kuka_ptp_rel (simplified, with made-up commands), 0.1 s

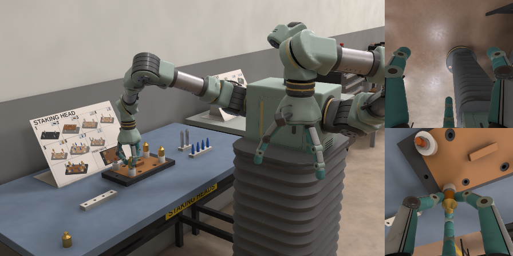R joints 119 23 116 109 57 57 -81, 258 -589 85, 0 0 -100, -60 80 0, 20, tips 0 -18 145, 17 9 145, -15 9 145. L joints 128 38 -105 89 -105 125 -53, 487 229 365, 0 0 -100, 51 -86 0, 142, tips 0 82 147, 71 -41 147, -71 -41 147. Torso joints 392. Base. Camera 1261 570 698, -74 -61 -30, -63 78 -2

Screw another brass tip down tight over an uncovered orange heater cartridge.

R: PTP_REL {A1 -1.84, A2 -0.66, A3 -1.09, A4 -0.04, A5 0.66, A6 2.67, A7 7.61}
R: GRIP(5.1)
